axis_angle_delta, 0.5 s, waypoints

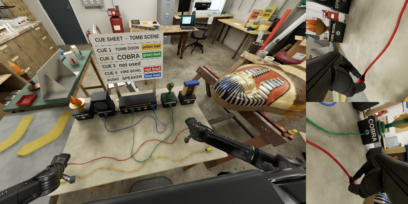R 412 -315 47, 10 -47 -88, 98 21 -1, 3, tips 12 28 105, 13 50 106, 6 37 55, -8 34 50, -18 33 45. L 305 448 38, -2 52 -85, -100 5 5, 4, tips 13 -27 104, 13 -49 106, 6 -37 54, -8 -34 48, -18 -34 44. Base. Camera 128 -11 682, 64 -10 -76, -15 -99 0

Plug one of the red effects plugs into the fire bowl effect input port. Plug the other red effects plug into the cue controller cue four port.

right position: 2.3 8.7 0.8; rotation: -0.01 0.01 1.00 22.7; gripper: 0.1; thumb: 0.1 1.1 -0.3; index: 0.2 -1.1 -0.4; middle: 0.0 0.1 -0.1; ring: 0.0 0.1 -0.1; little: 0.0 0.2 -0.2
left position: 5.7 -0.9 1.1; rotation: 0.15 0.21 -0.97 24.4; gripper: 0.0; thumb: 0.1 -1.1 -0.3; index: 0.2 1.0 -0.3; middle: 0.0 0.0 0.0; ring: 0.0 -0.1 -0.1; little: 0.0 0.0 0.0
base: 0.0 0.0 0.0
